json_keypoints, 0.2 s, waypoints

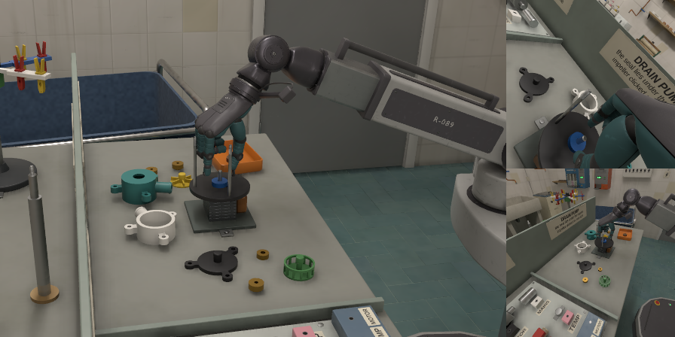R 674 100 107, 0 1 -100, 88 48 0, 22, tips 15 19 122, 15 75 123, 6 36 86, -9 32 78, -18 32 70. Base. Camera 734 1309 667, -9 -90 -42, -100 8 4
{"arm": {"points": [673.9, 99.5, 226.9, 655.7, 90.0, 106.9, 692.2, 110.2, 107.0], "thumb": [15.0, 19.1, 122.1], "index": [15.2, 75.3, 123.3], "middle": [6.2, 36.4, 86.3], "ring": [-8.9, 31.5, 78.3], "little": [-18.2, 32.2, 70.0]}, "base": [0.0, 0.0, 0.000]}

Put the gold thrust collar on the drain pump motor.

{"arm": {"points": [671.4, 104.9, 300.6, 657.8, 98.1, 180.6, 685.1, 113.2, 180.7], "thumb": [16.0, 26.7, 121.1], "index": [16.2, 63.7, 122.3], "middle": [6.1, 35.4, 83.3], "ring": [-8.9, 30.5, 74.3], "little": [-17.3, 32.0, 68.1]}, "base": [-0.5, -0.2, 0.000]}
